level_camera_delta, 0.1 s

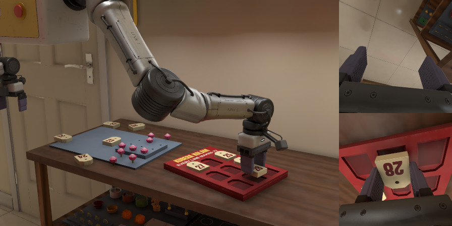R 242 442 1055, -1 100 1, -73 0 -68, 47. L -659 381 1558, 0 100 0, 94 0 -33, 94. Camera 499, 0 26 97, 100 1 0

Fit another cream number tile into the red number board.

R502504499500499500490 L500500500
